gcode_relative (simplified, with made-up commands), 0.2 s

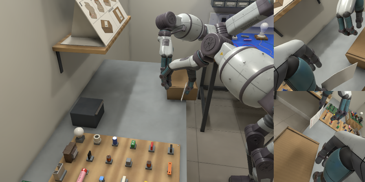R 623 -56 911, -1 -1 -100, -1 100 -1, 23, tips 21 37 153, 30 79 154, 6 81 154. L 561 189 959, 7 -1 -100, -93 36 -7, 62, tips 21 -16 153, 30 -98 154, 6 -99 154. Base. Camera 579 1011 1467, 16 -82 -55, -98 -18 -1

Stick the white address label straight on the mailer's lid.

T1 G91 G1 X0.0 Y0.0 Z0.0 A0.0 B0.0 C0.0 S25.7
T2 G91 G1 X2.3 Y4.7 Z2.0 A0.2 B1.5 C-0.4 S62.4
